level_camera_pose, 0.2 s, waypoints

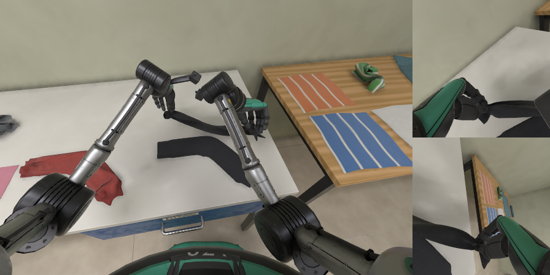R 154 431 368, 35 88 -32, 67 0 74, 0, tips 14 39 125, 22 51 126, 6 51 126, -13 47 122, -28 49 109. L -128 429 469, 0 100 0, 17 0 -98, 0, tips 15 -40 125, 21 -52 126, 6 -50 125, -13 -47 121, -28 -49 110. Base. Head 0 49. Camera 1359, 0 79 61, 100 0 0
R539608342535588468567500574000t500500500i500500500m500500500r500500500l500500500 L468607367500600500517500402000t500500500i500500500m500500500r500500500l500500500 B500500500 E500500

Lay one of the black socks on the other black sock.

R539609342535588468567500574000t507542477i497475488m499489494 L468608367t505459477i498524488m499510495
